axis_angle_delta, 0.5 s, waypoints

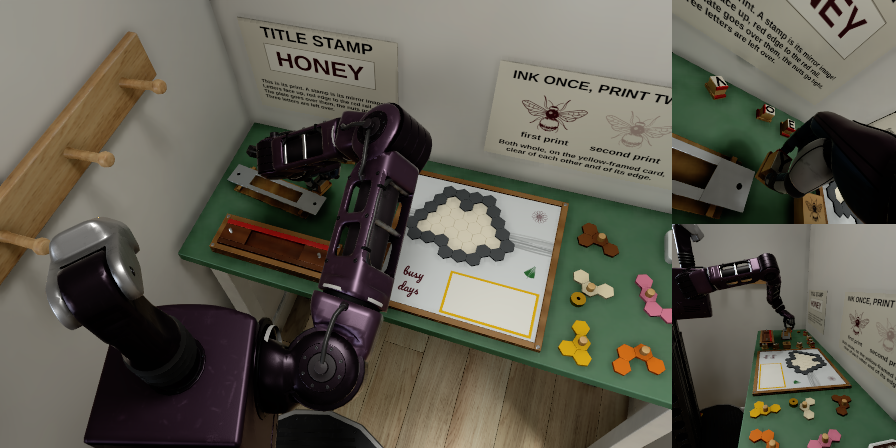R 543 -98 81, 1 0 -100, 77 -64 0, 13, tips 13 21 105, 13 55 105, 6 37 56, -8 34 50, -18 34 45. Base. Camera -140 -249 980, 54 11 -84, 4 -99 -10

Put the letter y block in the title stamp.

position: -8.8 12.1 -0.2; rotation: 0.04 0.02 1.00 17.9; gripper: 0.0; thumb: 0.0 0.7 -0.2; index: 0.1 -0.8 -0.2; middle: 0.0 0.0 0.0; ring: 0.0 0.0 0.0; little: 0.0 0.0 0.0
